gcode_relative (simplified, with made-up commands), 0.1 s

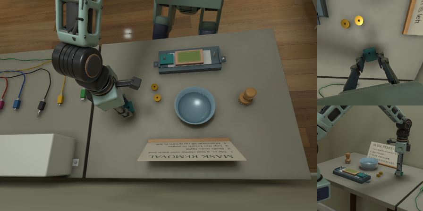R 576 -72 43, -1 0 -100, 83 55 -1, 39. Base. Camera 706 162 594, -27 -21 -94, -27 95 -14

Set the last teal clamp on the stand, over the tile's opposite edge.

G91 G1 X-15.2 Y15.0 Z4.0 A0.1 B0.0 C-1.1 S31.6
